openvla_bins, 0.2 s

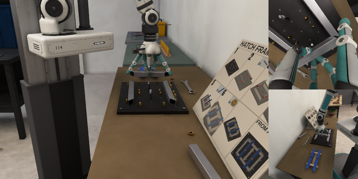R 74 -86 1086, 1 94 34, 12 -34 93, 19, tips 0 -19 146, 100 -33 140, 8 15 145, -8 14 146, -100 -33 140. Base. Camera 1255, -1 -94 -34

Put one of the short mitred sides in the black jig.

127 128 160 128 114 121 7 128 128 128 128 128 128 128 128 128 127 128 128 128 128 128 128 128 128
